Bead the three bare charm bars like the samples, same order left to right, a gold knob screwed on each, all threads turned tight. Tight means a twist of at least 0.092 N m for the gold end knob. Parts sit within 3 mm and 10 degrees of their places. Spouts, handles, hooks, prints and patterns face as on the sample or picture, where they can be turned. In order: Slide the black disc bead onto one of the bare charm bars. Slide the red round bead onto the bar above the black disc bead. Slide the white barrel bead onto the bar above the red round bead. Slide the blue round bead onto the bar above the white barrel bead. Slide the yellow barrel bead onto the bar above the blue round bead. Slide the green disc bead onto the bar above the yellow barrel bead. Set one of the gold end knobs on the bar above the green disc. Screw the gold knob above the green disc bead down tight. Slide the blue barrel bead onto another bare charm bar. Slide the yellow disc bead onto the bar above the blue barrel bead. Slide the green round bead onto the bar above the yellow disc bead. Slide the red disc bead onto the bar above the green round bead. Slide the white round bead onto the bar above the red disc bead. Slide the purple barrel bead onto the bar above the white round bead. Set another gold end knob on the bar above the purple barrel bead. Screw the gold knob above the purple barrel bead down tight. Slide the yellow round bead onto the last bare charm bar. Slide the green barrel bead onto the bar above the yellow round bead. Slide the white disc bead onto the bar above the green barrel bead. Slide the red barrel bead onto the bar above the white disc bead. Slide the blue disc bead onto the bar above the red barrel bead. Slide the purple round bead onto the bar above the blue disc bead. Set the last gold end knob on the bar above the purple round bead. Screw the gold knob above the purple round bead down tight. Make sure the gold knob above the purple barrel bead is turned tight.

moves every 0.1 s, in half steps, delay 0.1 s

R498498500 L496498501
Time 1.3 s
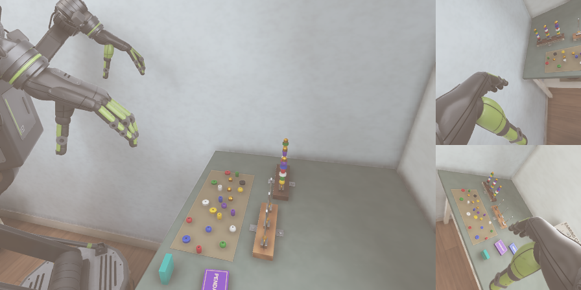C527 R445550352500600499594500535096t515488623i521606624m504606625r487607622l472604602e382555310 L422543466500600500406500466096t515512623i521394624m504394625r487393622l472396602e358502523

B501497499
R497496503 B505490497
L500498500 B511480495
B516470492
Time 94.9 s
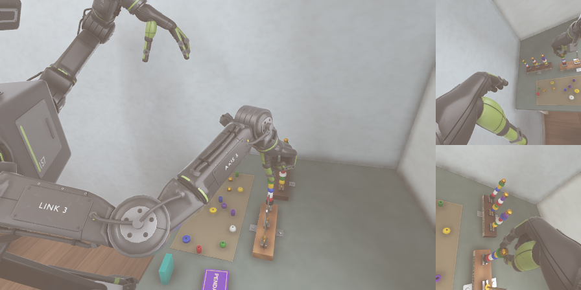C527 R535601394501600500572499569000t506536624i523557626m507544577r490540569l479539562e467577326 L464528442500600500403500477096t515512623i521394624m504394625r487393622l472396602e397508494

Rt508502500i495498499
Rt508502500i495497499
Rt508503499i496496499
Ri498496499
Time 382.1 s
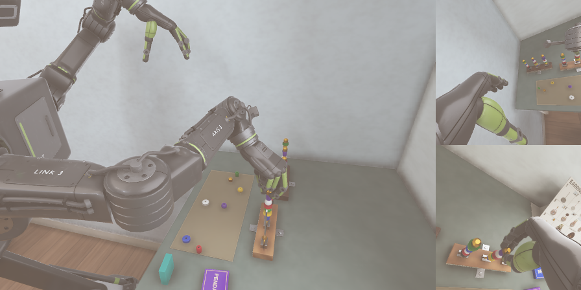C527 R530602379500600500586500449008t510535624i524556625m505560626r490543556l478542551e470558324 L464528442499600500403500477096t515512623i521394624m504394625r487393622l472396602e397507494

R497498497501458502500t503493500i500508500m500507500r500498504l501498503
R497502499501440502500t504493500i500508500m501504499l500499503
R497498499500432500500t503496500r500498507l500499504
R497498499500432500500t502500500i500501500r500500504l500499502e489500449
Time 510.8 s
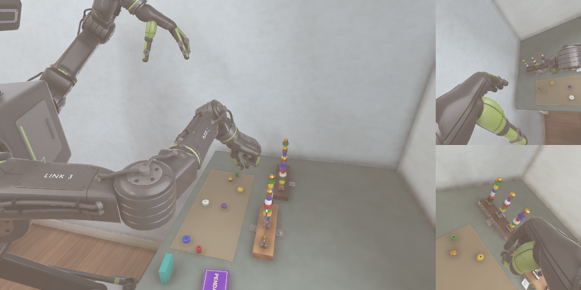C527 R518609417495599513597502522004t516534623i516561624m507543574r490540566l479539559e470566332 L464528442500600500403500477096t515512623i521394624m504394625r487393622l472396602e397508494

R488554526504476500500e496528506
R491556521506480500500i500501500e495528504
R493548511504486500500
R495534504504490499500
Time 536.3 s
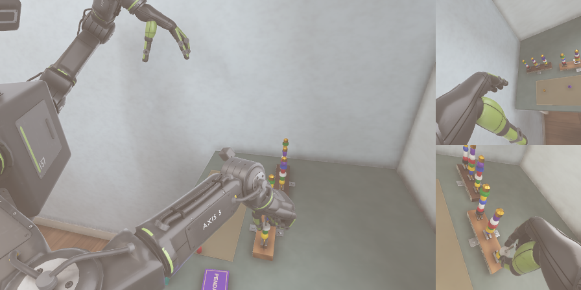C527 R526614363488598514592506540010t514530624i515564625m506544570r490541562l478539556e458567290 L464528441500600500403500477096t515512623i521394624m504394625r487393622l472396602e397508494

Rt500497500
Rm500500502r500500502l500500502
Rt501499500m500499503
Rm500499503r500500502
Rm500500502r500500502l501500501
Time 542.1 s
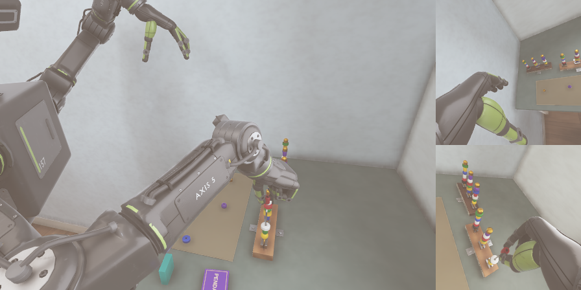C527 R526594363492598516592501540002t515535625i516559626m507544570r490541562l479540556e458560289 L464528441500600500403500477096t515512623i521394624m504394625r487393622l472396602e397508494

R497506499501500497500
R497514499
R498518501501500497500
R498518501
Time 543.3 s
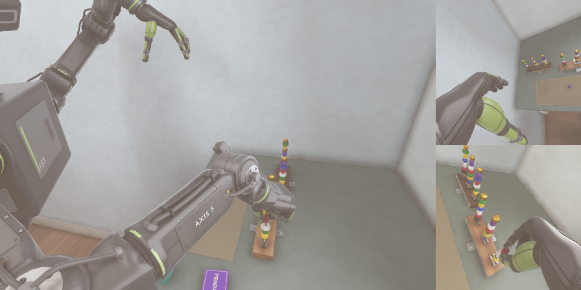C527 R526610363494598517592499540002t515535625i516559626m507544570r490541562l479540556e456567288 L464528441500600500403500477096t515512623i521394624m504394625r487393622l472396602e397508494

Rt500501500i500499500
R498498501t500499500i500501500
Rt500497500i500503500
Rt500495500i500505500
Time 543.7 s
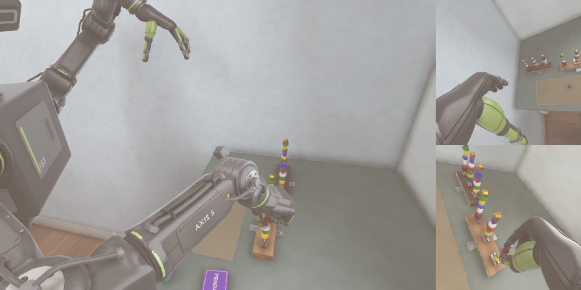C527 R526611363494598517592499540004t515533625i516561626m507544570r490541562l479540556e456566287 L464528441500600500403500477096t515512623i521394624m504394625r487393622l472396602e397508493

Ri499504500m500500502r500500502l500500502
Rl500499502
Rt500500499m500500502r500499503l500499503
Ri500500499m500500502r500500502l500500502
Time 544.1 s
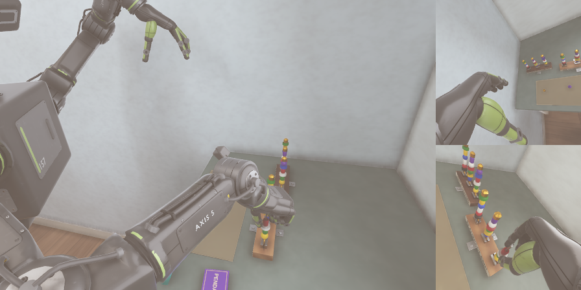C527 R526611363494598517592499540009t515530624i515564626m507544572r490540565l479539559e456566287 L464528441500600500403500477096t515512623i521394624m504394625r487393622l472396602e397508493

Ri500499499r500500502l500500502
Rm500500502
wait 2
R498468501
R496438500t500497500i500503500
R480418503
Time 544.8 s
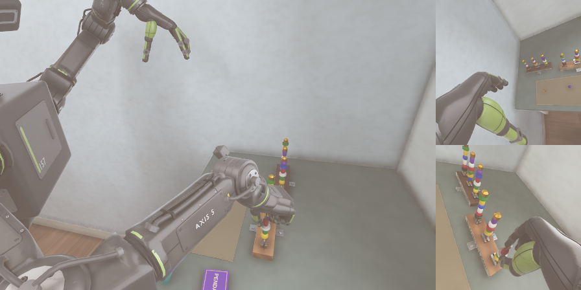C527 R526607363494598517592499540009t515530624i515564625m507544574r490541566l478539560e456564287 L464528441499600500403500477096t515512623i521394624m504394625r487393622l472396602e397508493

R458418507i500503500
R430442512
R409472515t500499500
R401498516499500503500
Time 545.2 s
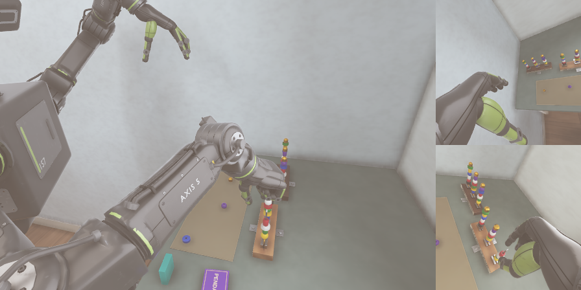C527 R515593364494598517592499540013t515527624i515567625m507544574r490541566l478539560e453560283 L464528442500600500403500477096t515512623i521394624m504394625r487393622l472396602e397508493

R400516518e480500475
R404530517e481502477
R408542516
R414554515
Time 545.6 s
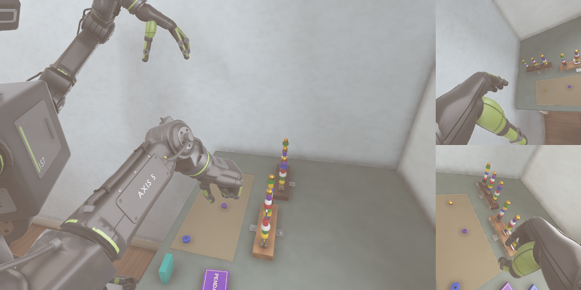C527 R494598368494598516592499540014t515527624i515567625m507544574r490541566l478539560e449561278 L464528442500600500403500477096t515512623i521394624m504394625r487393622l472396602e397508494

R422564514
R435576509499500503500
R448582509
R466576506
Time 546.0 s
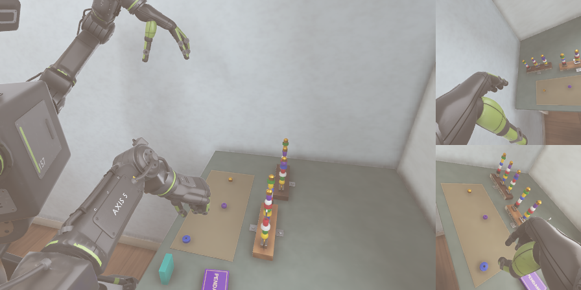C527 R479613370493599516592500539014t515527624i515567625m507544574r490541566l478539560e447568277 L464528441500600500403500477096t515512623i521394624m504394625r487393622l472396602e397508493

R480564503
R492542501
R496520501
R498506501
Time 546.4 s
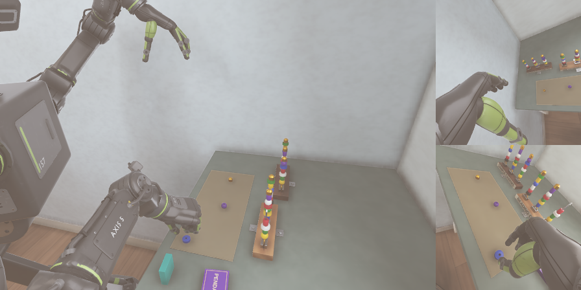C527 R475625371492598516592501539014t515527624i515567625m507544574r490541566l478539560e446573277 L464528441500600500403500477096t515512623i521394624m504394625r487393622l472396602e397508493

hold
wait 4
R499498498
hold
hold
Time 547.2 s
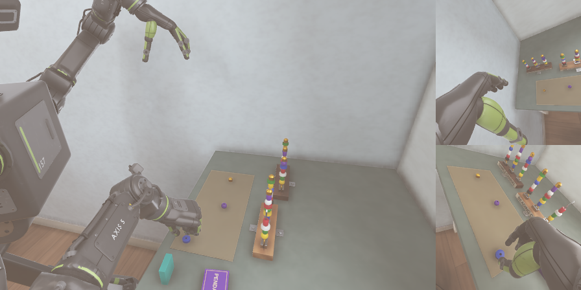C527 R476626371493598516592501539014t515527624i515567625m507544574r490541566l478539560e446573277 L464528442500600500403500477096t515512623i521394624m504394625r487393622l472396602e397508493

hold
R498514501e501502504
R497528503e501508504
R497532503e500514504
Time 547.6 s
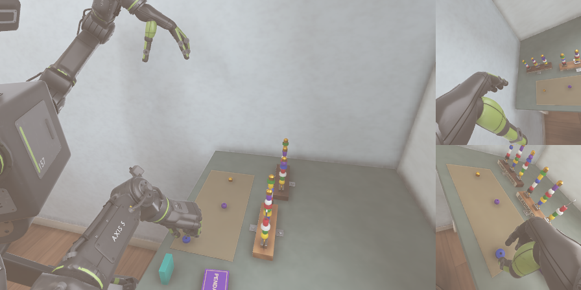C527 R475629371493599516592501539014t515527624i515567625m507544574r490541566l478539560e446574278 L464528441500600500403500477096t515512623i521394624m504394625r487393622l472396602e397508493

R498528501t500504500i500496500e499512503
R497518499
R497508499t500504500i500496500
R498502501t500503500i500496500
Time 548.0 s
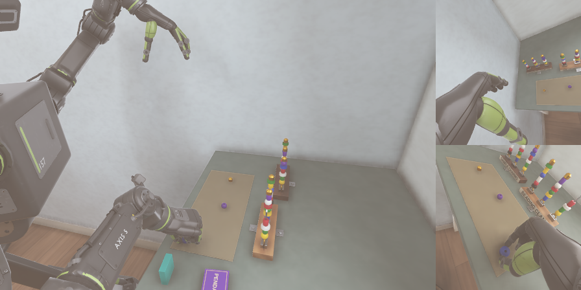C527 R475633371493598516592500539010t515529624i515564625m507544574r490541566l478539560e446576278 L464528442500600500403500477096t515512623i521394624m504394625r487393622l472396602e397508493

Rt500504500i500495500
Rt500501500i500498500
Rt500503499i500498499m500500498r500500498l501500498
R497504499t501505499i501495499m500500497
Rr500500497l500500497
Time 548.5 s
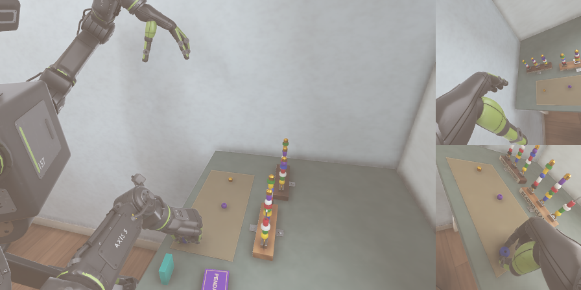C527 R476633371493598516592500539009t515529624i515562626m507544573r490541565l479539559e446576278 L464528442500600500403500477096t515512623i521394624m504394625r487393622l472396602e397508493

R497498499i501496499m500500498
R501476497
R507446497
R525422497
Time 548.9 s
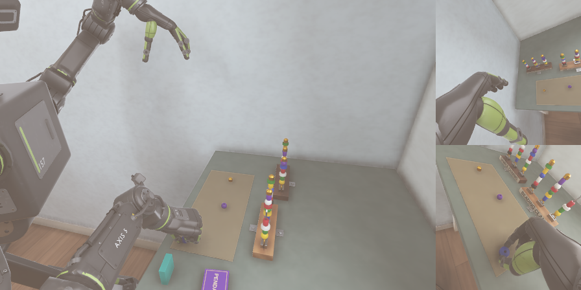C527 R476630371492598516592501539008t515530625i516562626m507544571r491541563l478539556e446573277 L464528442499600500403500477096t515512623i521394624m504394625r487393622l472396602e397508493

R540414493
R555416492
R565424491
R572432488
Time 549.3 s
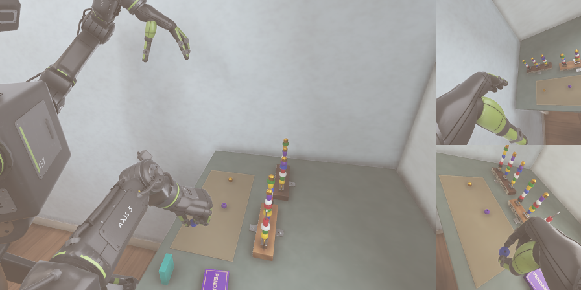C527 R486612369493598516592501540008t515530625i516562626m507544570r491541562l478539556e448566278 L464528441500600500403500477096t515512623i521394624m504394625r487393622l472396602e397508493

R577436488e515470511
R580442487e516472515
R584448485
R587456486
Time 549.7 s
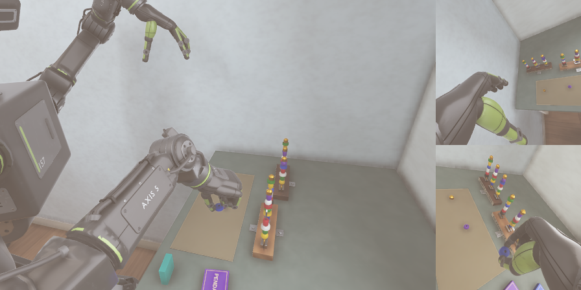C527 R503599366492598516592501540008t515530625i516562626m507544570r491541562l478539556e452560281 L464528441500600500403500477096t515512623i521394624m504394625r487393622l472396602e397507494

R587462486
R578472486
R564482489
R540490493
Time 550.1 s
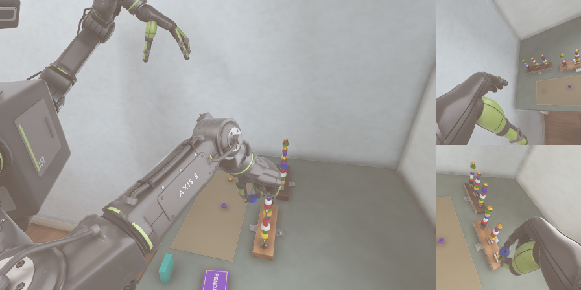C527 R522593363492598516592501540008t515530625i516562626m507544570r491541562l478539556e457559288 L464528442500600500403500477096t515512623i521394624m504394625r487393622l472396602e397507494

R520494497
R507496497
hold
hold
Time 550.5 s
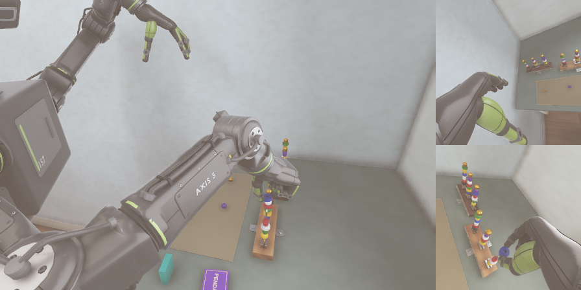C527 R526592363492598516592501540008t515530625i516562626m507544570r491541562l478539556e458559289 L464528441500600500403500477096t515512623i521394624m504394625r487393622l472396602e397507494

hold
R498518501
R498534501
R498532501
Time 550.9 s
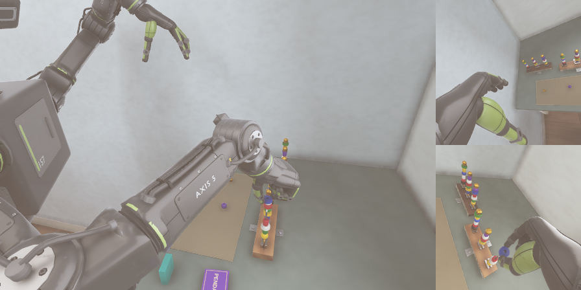C527 R526596363492598516592501540008t515530625i516562626m507544570r491541562l478539556e458560289 L464528442500600500403500477096t515512623i521394624m504394625r487393622l472396602e397507494

R498522501
R498516501
R498516501
R498522501
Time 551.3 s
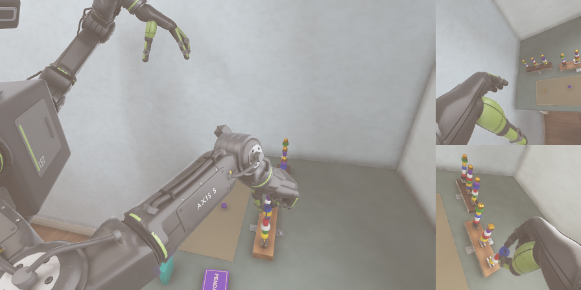C527 R527600363492598516592501540008t515530625i516562626m507544570r491541562l478539556e457562289 L464528441500600500403500477096t515512623i521394624m504394625r487393622l472396602e397507494

R498528501
R497526499
R497520499t500504499i500497499m500500499
R498510501t500501500i500499500m500500499
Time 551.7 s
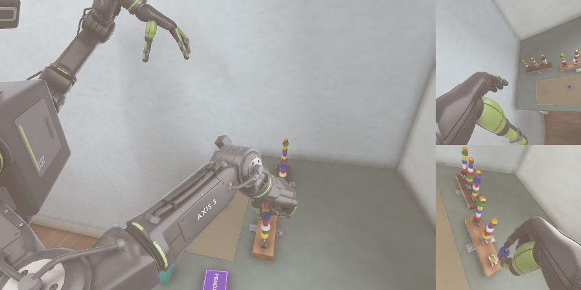C527 R527606363492598516592501540008t515530625i516562625m507544570r491541562l478539556e457565288 L464528441500600500403500477096t515512623i521394624m504394625r487393622l472396602e397507494

Rt500499500i500501500m500500501
Rt500497500i500503500m500500501
Rt500496500i500504500
hold
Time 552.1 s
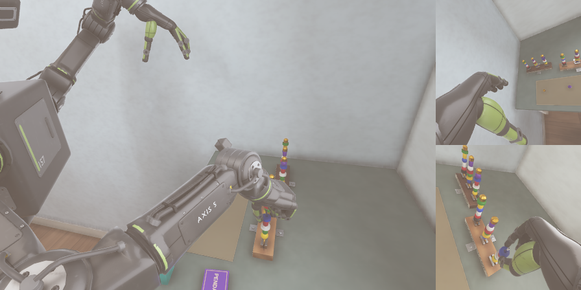C527 R527607363492598516592501540012t515527625i516565626m507544571r491541562l478539556e457565289 L464528441500600500403500477096t515512623i521394624m504394625r487393622l472396602e397507494

Rt500499500m500500501r500500502l500500501
Rm500500502l500500502
hold
Rm499500502r500500502l500500502
hold
Rl501500501
hold
R496492501
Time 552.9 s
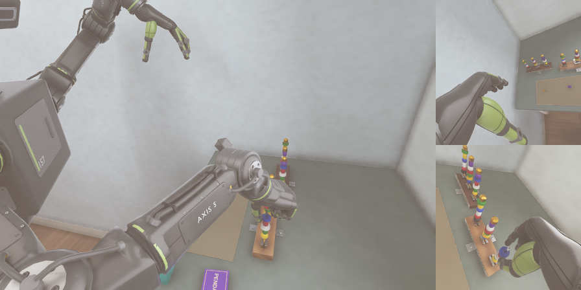C527 R527607363492598516592501540014t515526625i516567626m506544574r491541566l479539559e457565289 L464528441500600500403500477096t515512623i521394624m504394625r487393622l472396602e397507494

R495472504
R490454512t500502499i500497499
R473472542t500502500i500498500
R456504570i499499500e516498526
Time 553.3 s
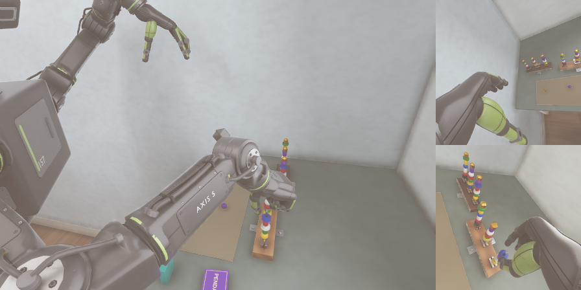C527 R524601367492598516592501540012t515528624i516565625m506544574r491541566l479539559e458563290 L464528441500600500403500477096t515512623i521394624m504394625r487393622l472396602e397507494

R447528580m500500501
R449534579
R450542577
R452544576
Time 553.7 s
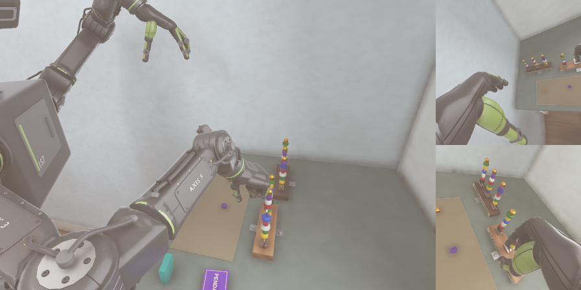C527 R514609384492598516592501540012t515528625i515566626m506544574r491541566l479539559e462566297 L464528442500600500403500477096t515512623i521394624m504394625r487393622l472396602e397507494

R453548573
R455550568e514526548
R460550558
R469544544
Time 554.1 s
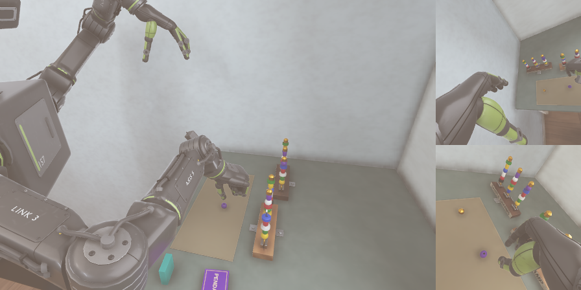C527 R504620399492598516592501539012t515528625i515566626m506544574r491541566l479539559e464573307 L464528442500600500403500477096t515512623i521394624m504394625r487393622l472396602e397507494

R482532526
R490518512
R495508504
hold
